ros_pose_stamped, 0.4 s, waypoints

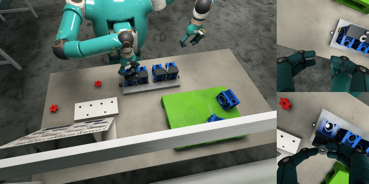R 402 4 164, 0 0 -100, -48 88 -1, 18, tips 0 -20 130, 12 15 130, -12 17 130. L 304 380 221, 0 0 -100, 26 -97 0, 33, tips 0 26 129, 12 -25 131, -12 -24 130. Base. Camera 916 -20 822, -50 7 -87, 17 99 -1
right_pose: {position: {x: 0.4016, y: 0.0043, z: 0.1637}, orientation: {x: -0.250, y: 0.968, z: -0.003, w: 0.001}}
right_gripper: {position: 0.0184}
right_thumb: {thumb_x: 0.0000, thumb_y: -0.0195, thumb_z: 0.1296}
right_index: {index_x: 0.0115, index_y: 0.0154, index_z: 0.1300}
right_middle: {middle_x: -0.0115, middle_y: 0.0167, middle_z: 0.1305}
left_pose: {position: {x: 0.3042, y: 0.3804, z: 0.2214}, orientation: {x: -0.991, y: -0.131, z: -0.001, w: 0.001}}
left_gripper: {position: 0.0334}
left_thumb: {thumb_x: 0.0000, thumb_y: 0.0260, thumb_z: 0.1290}
left_index: {index_x: 0.0115, index_y: -0.0247, index_z: 0.1305}
left_middle: {middle_x: -0.0115, middle_y: -0.0242, middle_z: 0.1303}
base: {forward: 0.0000, left: 0.0000, turn_left: 0.000}

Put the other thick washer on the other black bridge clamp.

right_pose: {position: {x: 0.3883, y: 0.0445, z: 0.1549}, orientation: {x: -0.259, y: 0.966, z: 0.000, w: 0.003}}
right_gripper: {position: 0.0039}
right_thumb: {thumb_x: 0.0000, thumb_y: -0.0174, thumb_z: 0.1284}
right_index: {index_x: 0.0115, index_y: 0.0145, index_z: 0.1298}
right_middle: {middle_x: -0.0115, middle_y: 0.0141, middle_z: 0.1294}
left_pose: {position: {x: 0.3042, y: 0.3804, z: 0.2213}, orientation: {x: -0.991, y: -0.131, z: -0.001, w: 0.001}}
left_gripper: {position: 0.0330}
left_thumb: {thumb_x: 0.0000, thumb_y: 0.0261, thumb_z: 0.1289}
left_index: {index_x: 0.0115, index_y: -0.0248, index_z: 0.1304}
left_middle: {middle_x: -0.0115, middle_y: -0.0243, middle_z: 0.1302}
base: {forward: 0.0001, left: 0.0000, turn_left: 0.000}
